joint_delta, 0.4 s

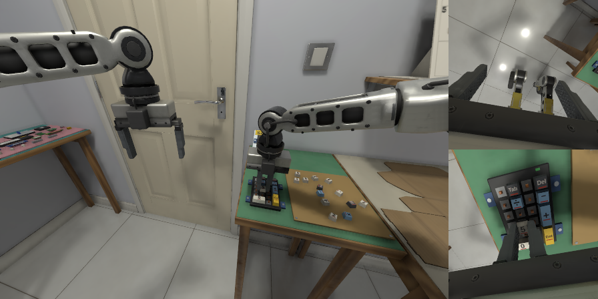R joints 116 26 -121 89 -66 73 68, 481 -122 33, 0 0 -100, -24 -97 0, 15. L joints 121 37 -101 92 115 -97 54, 447 164 172, 0 0 -100, 0 -100 0, 110. Torso joints 261. Base. Camera 131 0 355, 88 0 -48, 0 -100 0

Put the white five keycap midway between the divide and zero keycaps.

R494499498500495494502510 B500500500
